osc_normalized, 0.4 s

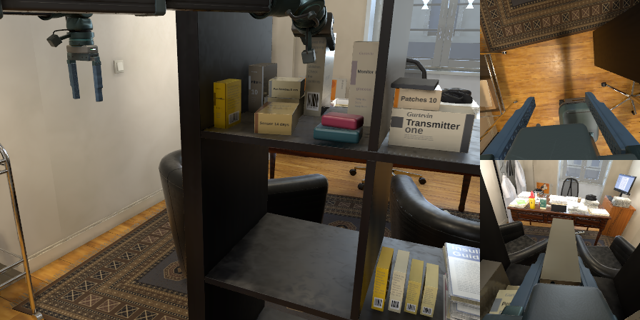R 965 -444 1265, 91 12 -39, 14 -99 0, 42. L 794 170 1120, 0 0 -100, 0 -100 0, 80. Camera -14 -758 1308, 84 45 -31, 48 -88 0

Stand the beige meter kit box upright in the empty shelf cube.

[0.004, -0.018, 0.071, 0.012, -0.079, 0.000, 0.08, 0.000, 0.000, 0.000, 0.000, 0.000, 0.000, -1.00]
